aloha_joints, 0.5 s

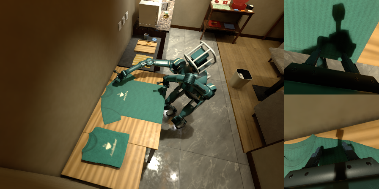R joints 96 35 -121 38 -98 50 -124, 708 -508 31, 48 -43 -76, -67 -74 0, 66. L joints 134 -17 -118 104 -45 48 50, 268 -112 24, -1 0 -100, -67 -74 1, 66. Torso joints 253. Base. Camera 959 542 1159, -32 -51 -80, -87 49 3
[2.341, -0.305, -2.068, 1.818, -0.784, 0.834, 0.868, 0.60, 1.676, 0.610, -2.119, 0.660, -1.711, 0.867, -2.156, 0.60, 0.253, 0.000, 0.000, 0.000]

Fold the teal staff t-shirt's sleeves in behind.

[2.332, -0.316, -2.080, 1.818, -0.791, 0.818, 0.873, 0.60, 1.646, 0.586, -2.103, 0.596, -1.689, 0.854, -2.197, 0.60, 0.253, 0.000, 0.000, 0.000]
